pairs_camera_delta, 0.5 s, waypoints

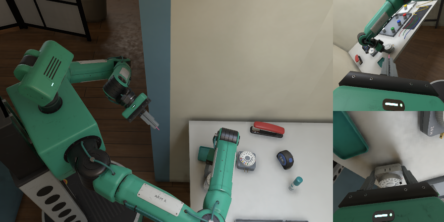R 205 275 1263, -13 83 55, 94 28 -20, 74. L -45 53 1163, 72 69 6, -69 70 18, 1. Camera 1214, -1 -58 -82

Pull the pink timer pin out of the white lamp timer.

R: position x=-1 y=+3 z=+5 rotation rx=+0.1 ry=+0.1 rz=+0.0 grip=-10 | L: position x=+16 y=+20 z=+1 rotation rx=-11.6 ry=-10.5 rz=-7.7 grip=-1
